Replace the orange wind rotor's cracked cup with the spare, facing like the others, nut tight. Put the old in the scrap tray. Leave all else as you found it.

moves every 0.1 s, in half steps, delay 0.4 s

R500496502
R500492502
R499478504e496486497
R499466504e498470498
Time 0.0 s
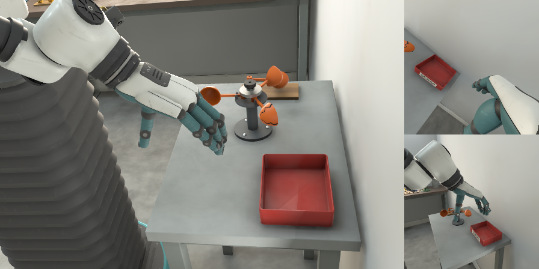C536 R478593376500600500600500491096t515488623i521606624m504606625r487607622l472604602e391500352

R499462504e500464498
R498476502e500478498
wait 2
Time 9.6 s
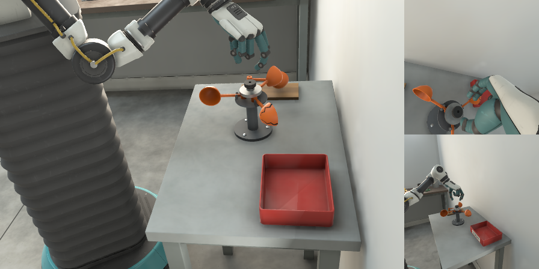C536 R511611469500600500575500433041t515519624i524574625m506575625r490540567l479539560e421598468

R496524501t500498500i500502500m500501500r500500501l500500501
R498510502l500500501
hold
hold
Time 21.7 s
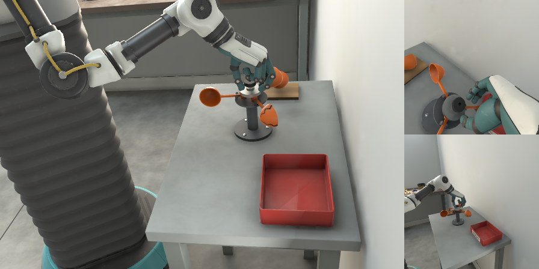C536 R510623462500600500599500485029t515524625i523568625m506568625r490540566l478539560e412595445

R507496552502504500500
R505498554i503490499
R504500551502502500500i501486498m501498500
R507500542502504500500i500490498m501490498
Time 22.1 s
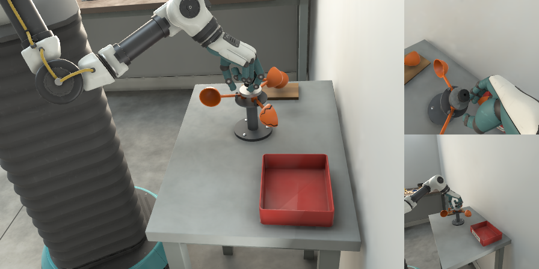C536 R506623465500600499598500481030t514526624i521573626m506568625r490540566l478539560e408598447

R531500509500504502500i500499500m501489498
R552498478500504500500i500502500
R538498456500504500500i500503501m500499500
R509498447500506500500m500502500
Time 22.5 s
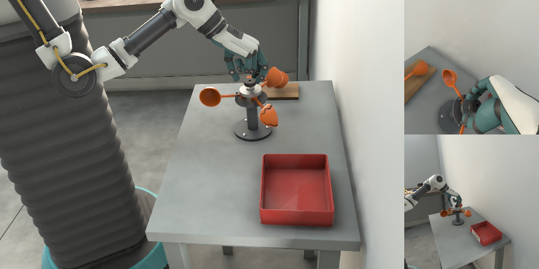C536 R508623475500600500598500478030t514526624i524567625m506575627r490540566l478539560e410601460

R487496447t499501500
R475496445498504500500t491504500
R450498457496504499500t485506500
R436498483498504500500t485513498
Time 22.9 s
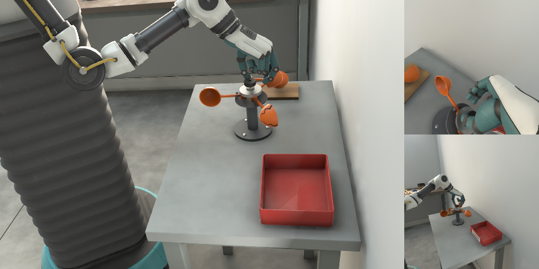C536 R515623471499600501597501475029t520523625i524568625m507566625r490540566l478539560e417599461

R455498517500504500500t496505499
R488496536500506500500t501500500
R522496538500506500500
R539496531500504500500
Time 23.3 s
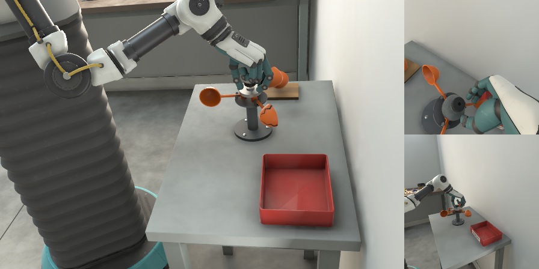C536 R509623462500600500596500471029t515524625i524568626m507568625r490540566l478539560e412597449

R529498521
Ri500497499
hold
hold
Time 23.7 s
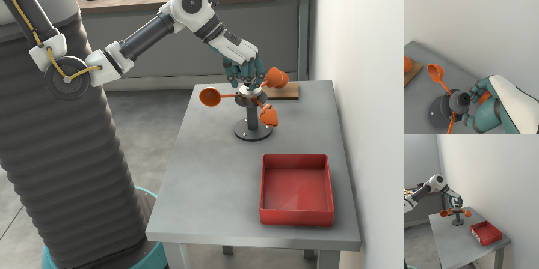C536 R508623467500600500595500467030t515526625i524572626m507568625r490540566l478539560e410600454

R498496500i500501500
Rt500506500i500496501m500496501
hold
Rt500506500i500494500m500495500
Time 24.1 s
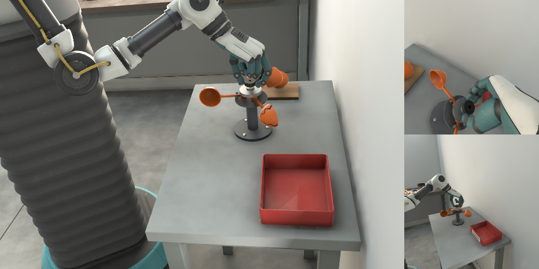C536 R511623469500600500594500467027t515525625i524568625m507568625r490540566l478539560e413600458

R500496502500498500500t500500499i500495499m500494499
R500496502500496500500i499498499m500494499
R500496502500492500500t501507499i499496499m499499500
R498498502500486500500t502513498i499495499m499499499r500501498l501501499
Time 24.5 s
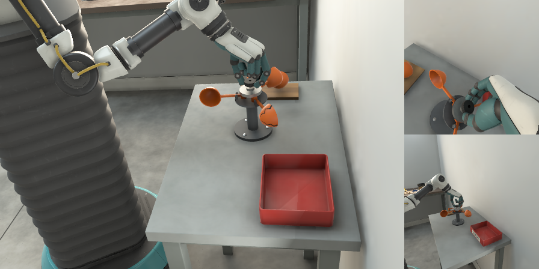C536 R510623468500600500595500467022t514528625i524565626m507565626r490540566l478539560e413600458

R498496502500472500500t502517496i499493498m499497498r500500497l501500497
R498496502500458500500t502515496m500496498l501500497
R500496500500442500500i499492498r500500497l501500497
R500498500500432498500m500495498r500500497
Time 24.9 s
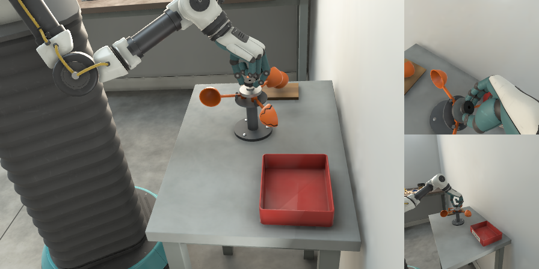C536 R511623468500600500596500471021t514527625i524563626m506562626r490540566l478539559e413599457

R498496502500436498500t502515496i498491497r500500497l500500498
R498496502500448500500r500500497l500500498
R500494502500470500500l500500498
R500494502r499501497l500501498
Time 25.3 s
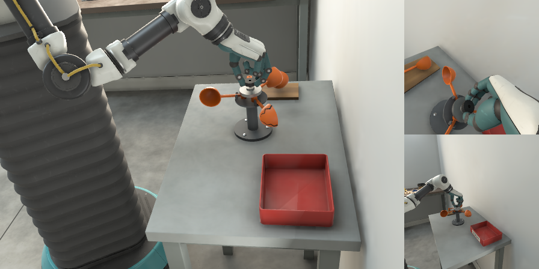C536 R511623468499600500600501505019t514529625i524564626m506563625r491540562l479539556e412596448

R497492504
R498490502
Rr500501499l500501499
hold
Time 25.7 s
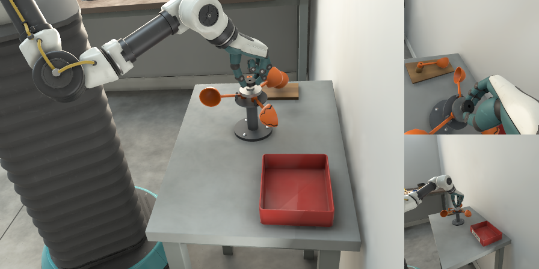C536 R511622468500600500593500535019t514530625i524564626m506562625r491540559l479539553e413590437

hold
Rr500501499l500501499
hold
R499496504
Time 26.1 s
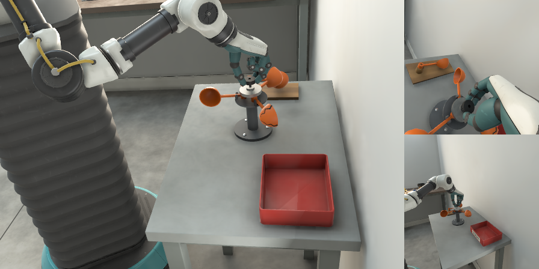C536 R510621468500600500594500535019t514530625i524564626m506562625r490541557l478541552e413590436

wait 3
R500488502
R498480500500498500500
R489482482500490500500
R480496460500480500500
R473510445500472500500
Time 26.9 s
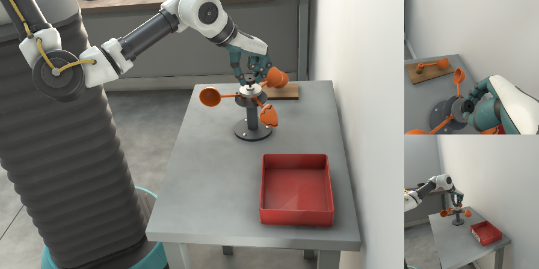C536 R511621468500600500594500535019t514530625i524564626m506562625r490542556l478542551e413590436

R470522438502468500500
R470532438502468500500
R472540438500470500500t501515496r500501500
R473546445500472500500
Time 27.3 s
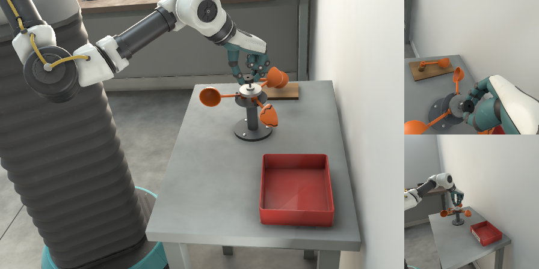C536 R509619465500600500591500542019t514530625i524564626m506562625r490542556l478542551e412584428

R474554447500474500500
R477560454500476500500
R481568458500480500500
R487570469500484500500
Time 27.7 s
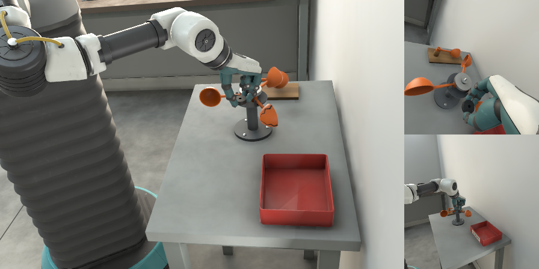C536 R503626451500600500579500561019t514530625i524564626m506563625r490542556l478542551e409567411

R489568482500488500500
R493558493
R496544499
R500530502
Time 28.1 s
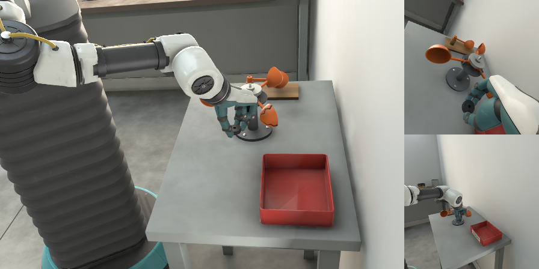C536 R498639441500600500567500574019t513530625i524564626m506563625r490543556l478542551e408566410

R500522502
R500512502
R498506502
R498502500
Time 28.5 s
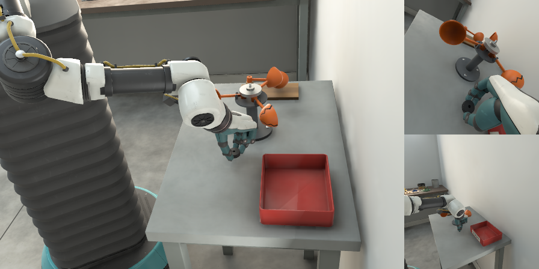C536 R497652438500600501563499577019t513530625i524564626m506563625r490543556l478542551e408576417

hold
hold
R500496502498498500500t502511497i499493498m500496498
Rt501504499i500498499m500499499
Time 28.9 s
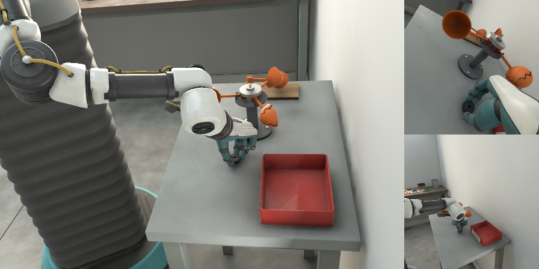C536 R497656438500600501563499577019t513530625i524564626m506563625r490543556l478542551e409578420

Rt500499500i500501500m500501500
R500492502t500497500i500503500m500503500
R500484502t500495500i500505500m500505500
R500474502t501484499i499516499m500517500r500499502l500498504
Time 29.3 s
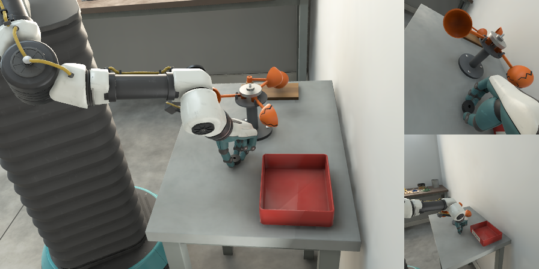C536 R497656438500600500563500578019t513529625i524564626m506563625r490543556l478542551e409579420

R498460502t501479499i500520499m500522500r500498506l500499503
R499444504t501484500i500516500m500516500r500499504l501498505
R502422511500504500500t501492500i500507500l500500503
R509404522500510500500t501498500m500502500r500500502l500500503
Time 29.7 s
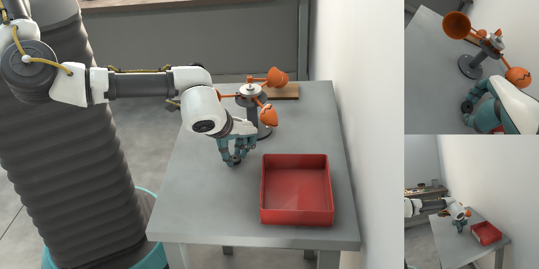C536 R497655438500600500563500578028t513525625i524569626m506567625r490543556l478542551e409578419

R514400539500518502500l500500502
R519406556502526502500
R527420571502532500500r500500502l501500501
R533436579500538500500l501500501
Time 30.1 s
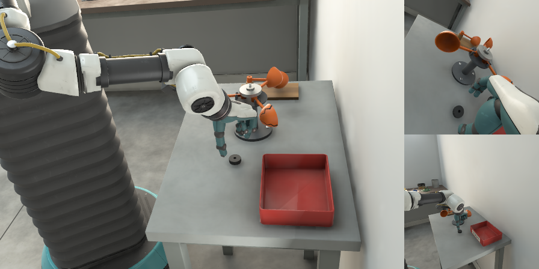C536 R498642439501600500564500577065t515506624i524587625m506586625r490541561l478540556e408570412

R536454585500542500500r500500502
R538468586500542500500l500499501
R532492574500536500500r500499502
R525514557500526500500
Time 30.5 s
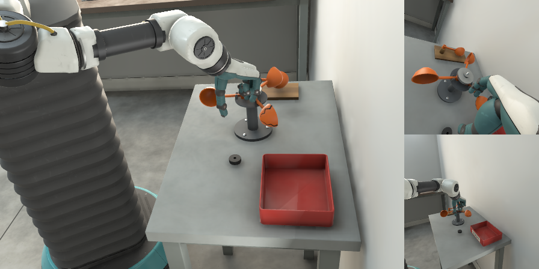C536 R502624450500600500578500563066t515506624i524587625m506587625r490541563l478540558e410561407

R511534530500514500500
R502540511
R498532500
R498522500
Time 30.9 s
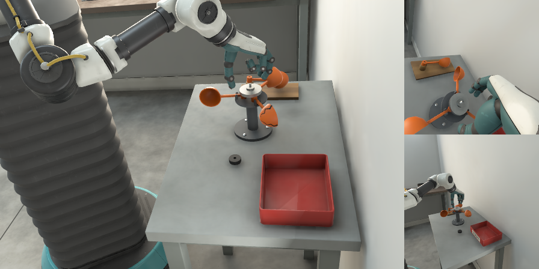C536 R510620466499600500592500539066t515506624i523587625m506587625r490540565l478539559e413584428

R498510502498500498500
hold
hold
hold
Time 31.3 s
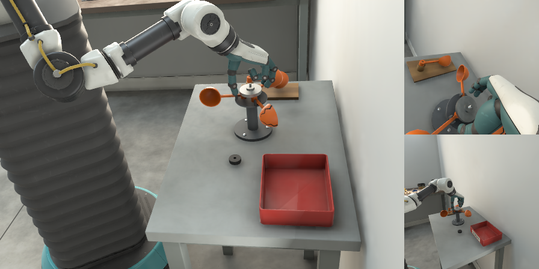C536 R511627469499600501593500536066t515506624i523587625m506587625r490540566l478539559e412592438

Rt500506500i500494500m500495500
hold
Ri500495500m500495500
Rt500505500i500495500m500495500
Rt500504500i500495500m500495500
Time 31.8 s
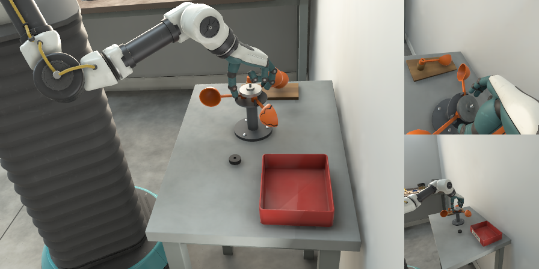C536 R511628469500600500593500535066t515506624i524587625m506587625r490540566l478539559e412592439

Rt500504500i500495500m500495500
Rt500499500i500501500m500495500
Rt500502500i500499500m500499500
Rt500507500i500497500m500499500r500500499l501500499
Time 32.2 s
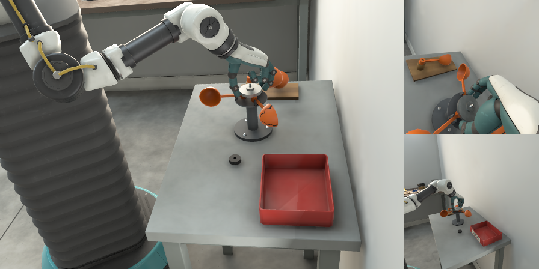C536 R511628469500600500593500535053t515513624i523580625m506581625r490540566l478539559e412592439

Rt501512499i500495500m500497499r500500497l501500497
Rt501513499i500495500m500495499
Rt501513498i499493499m500494498r500500497l501500497
Rm500493498r500500497l501500498
Rl500500498
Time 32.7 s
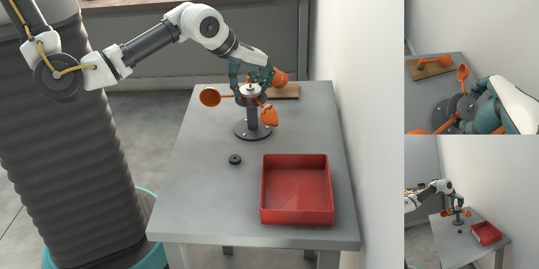C536 R511628469500600500593500536049t515513624i524578625m506578626r490540566l479539559e412592439

Rm500494499r500500497l500500498
R500496502
R500490502r499500497l500501498
R498482502
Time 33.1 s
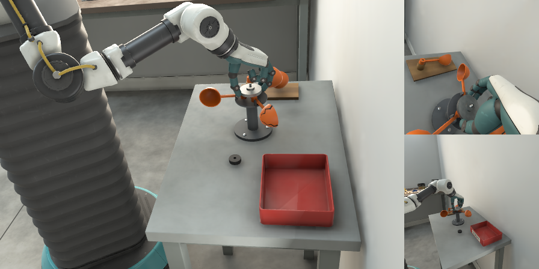C536 R511628469500600500593500536047t515515624i524577625m506577625r491540562l480539555e412592439

R498474502
R498472502r500501499l500501499
R500466502
R498462498500498500500
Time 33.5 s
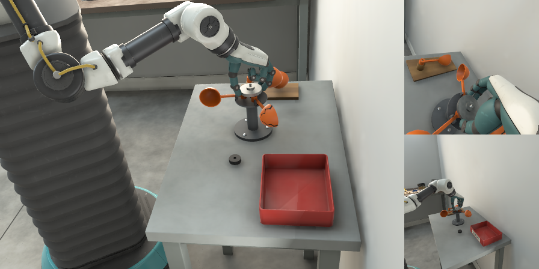C536 R511628469500600500593500535047t515515624i524577625m506577625r490540558l479540553e412592439

R490466478500488500500r500501499l500501499
R479476456500478500500
R469492440500470500500
R467504434500468500500t500512499r500502499
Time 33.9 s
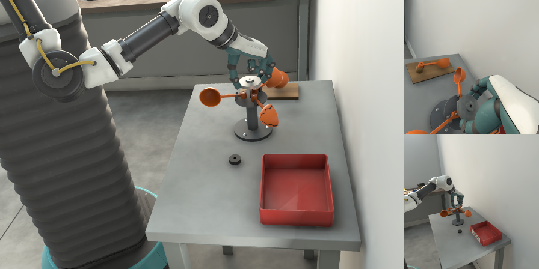C536 R511622469500600500593500536047t515515624i524577625m506577625r490541557l478541552e413591437

R469516434502468502500
R470524436502468502500
R471532440500470500500
R473542445500472500500
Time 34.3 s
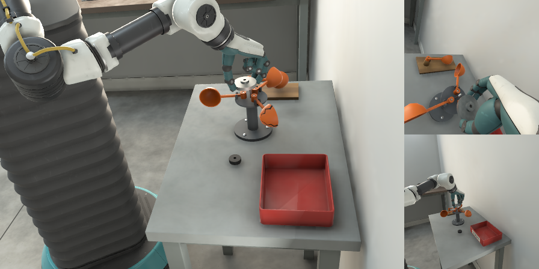C536 R506619459500600500586500551047t515515624i524577625m506577625r490541556l478542551e411577420

R478554452500476500500
R482560462500480500500
R488560478500486500500
R493550493
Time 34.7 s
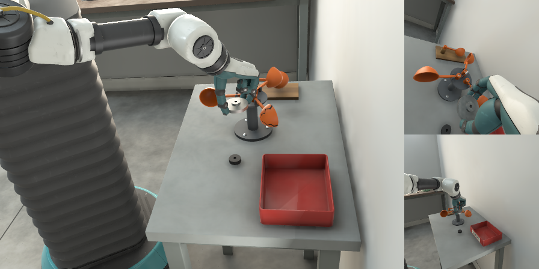C536 R500625445500600500573500569047t515515625i524577625m506577625r490543556l478542551e410555405

R496536501
R497522504
hold
R500500502
